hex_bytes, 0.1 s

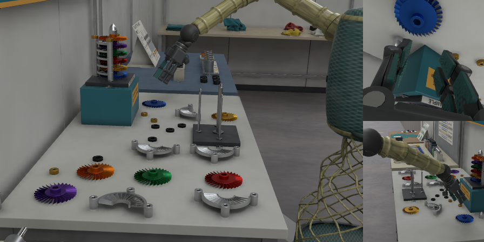R -75 442 2053, -52 83 -22, 39 1 -92, 47. Base. Camera 579, 1 30 95, 100 -3 0

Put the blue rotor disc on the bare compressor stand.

82679F9077B87B27AD951800800800
